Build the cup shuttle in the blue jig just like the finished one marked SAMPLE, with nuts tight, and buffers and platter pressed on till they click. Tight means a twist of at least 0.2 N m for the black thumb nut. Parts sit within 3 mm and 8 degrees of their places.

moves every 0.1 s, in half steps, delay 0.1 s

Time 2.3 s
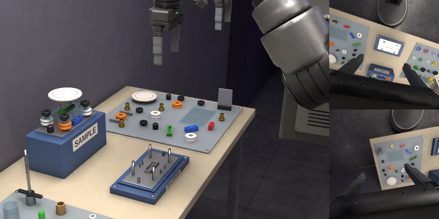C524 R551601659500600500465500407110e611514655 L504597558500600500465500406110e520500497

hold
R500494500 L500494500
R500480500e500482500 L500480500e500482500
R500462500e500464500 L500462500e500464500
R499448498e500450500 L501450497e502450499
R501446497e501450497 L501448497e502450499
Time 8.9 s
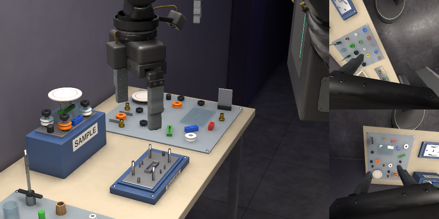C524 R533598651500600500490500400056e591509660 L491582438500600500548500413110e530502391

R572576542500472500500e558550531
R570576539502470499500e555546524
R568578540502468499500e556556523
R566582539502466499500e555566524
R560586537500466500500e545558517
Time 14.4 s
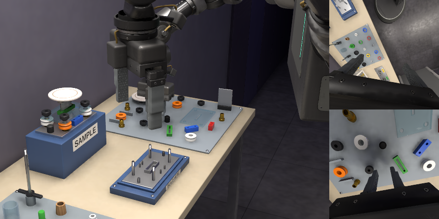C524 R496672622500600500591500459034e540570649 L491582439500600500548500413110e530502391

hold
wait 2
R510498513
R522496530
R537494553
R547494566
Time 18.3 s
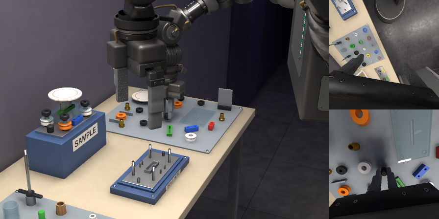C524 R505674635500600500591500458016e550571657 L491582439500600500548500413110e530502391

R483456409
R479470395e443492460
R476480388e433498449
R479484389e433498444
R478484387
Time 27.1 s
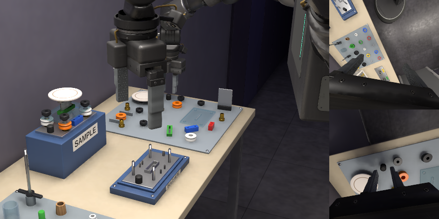C524 R508672685500600499591500459034e554567660 L491582439500600500548500413110e530501391

R500500500502500499500
hold
hold
R500510500
R498518501
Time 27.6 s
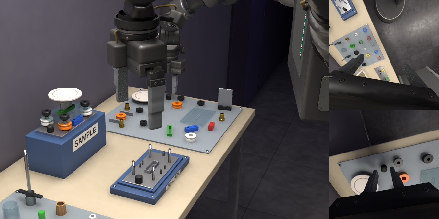C524 R508672685500600500591500459034e554568660 L491582438500600500548500413110e530501391

R500526500
R498526501
R500520500
R500512500
hold
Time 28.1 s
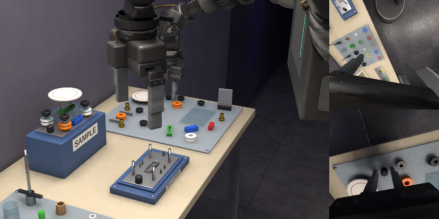C524 R507678685500600500591500459034e552572658 L491582438500600500548500413110e530501391

hold
hold
R500500500500500500475
hold
hold
hold
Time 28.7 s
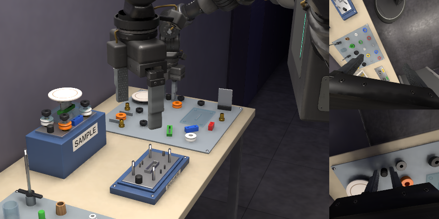C524 R507678685500600500591500459018e552573658 L491582438500600500549500413110e530501391

hold
hold
hold
hold
R500482500
R499466494
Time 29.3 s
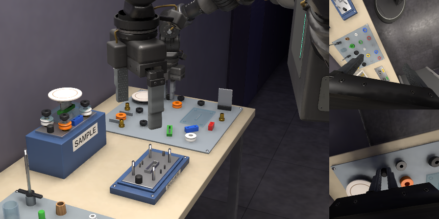C524 R507678685500600500591500459016e552573658 L491582438500600500548500413110e530501391

R498454461
R498456426
R496468399
R495482386e507478506
R494494380e497484497
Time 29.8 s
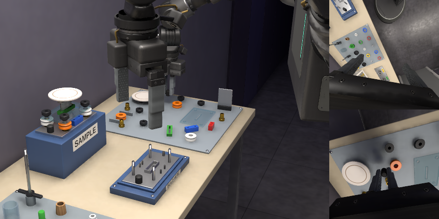C524 R507668667500600501591500459016e557564662 L491582438500600500549500413110e530501391

R492496381
R494498380
R494496380
R494496380
R493496382e451504469
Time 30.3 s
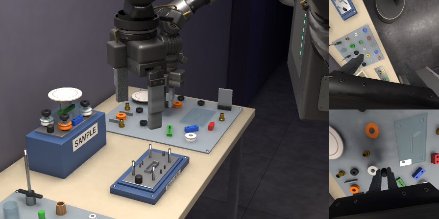C524 R505667640500600500591500459016e553564660 L491582439500600500549500413110e530501391

R494496380e447502465
R494496380
R492496381
R495496382
R496496383
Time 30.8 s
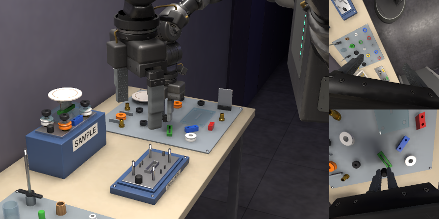C524 R504666607500600500591500459016e537566648 L491582438500600500549500413110e530501391

R494496380e434508431
R494496380e432504421
R492496381
R496498388
R496500399
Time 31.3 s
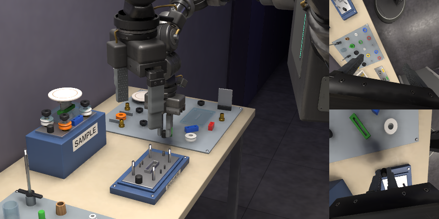C524 R503666577500600500591500459016e521569628 L491582438500600500549500413110e530501391

R499504428
R498508457
R498510481
R500508496
R501506502
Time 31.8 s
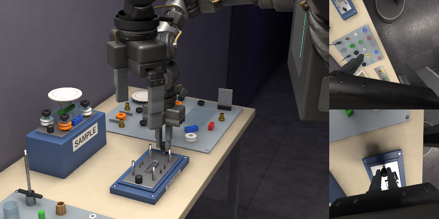C524 R503667566500600500591500459016e516571619 L491582438500600500548500413110e530501391

R501504502
hold
hold
hold
R501502502
R501504502
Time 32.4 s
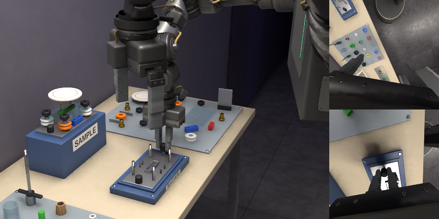C524 R503668567500600500591500459017e517572619 L491582438500600500549500413110e530501391

R503508501
R502510499
R500510500
R500510500
R500510500
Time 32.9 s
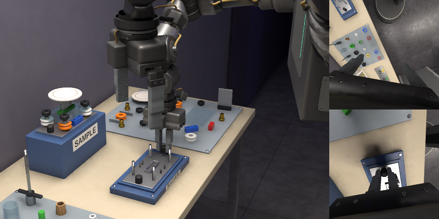C524 R503670567500600500591500459018e517574619 L491582438500600500549500413110e530501391

R500510500
R500510500
R501510502
R500510500
R500512500
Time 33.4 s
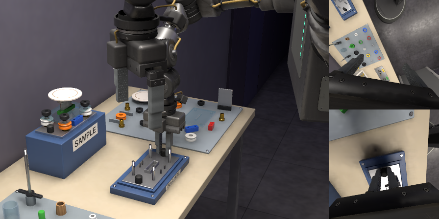C524 R503672567500600500591500459018e517575618 L491582438500600500549500413110e530501391

R500516500
R501520502
hold
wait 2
R500510500
R500502500500500500510
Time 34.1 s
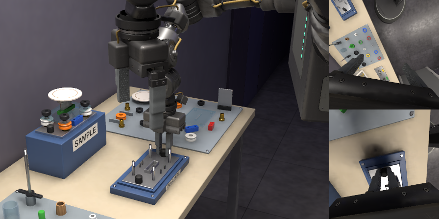C524 R503673567500600500591500459018e517575618 L492582438500600500548500413110e530501391

R500500500500500500509
hold
hold
R503498501
R506492508
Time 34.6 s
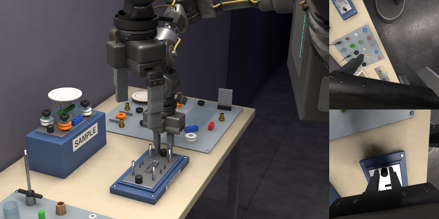C524 R503673567500600500591500459027e517575618 L491582438500600500549500413110e530501391

R509486520500502500504e506484517
R519486548500514500500e520482546
R534492575500528500500e538486571
R544498592500540500500
R545502600500548500500
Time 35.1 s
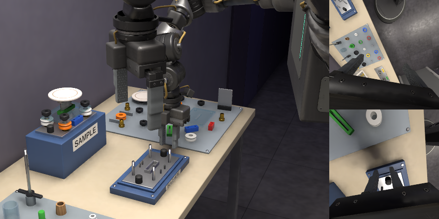C524 R509670580500600500583501444031e524572631 L491582438500600501548500413110e530501391

R545504600499550498500
R545504600500550500500
R544504599500548500500
R544506599500548500500
R542506593500542500500e580490561
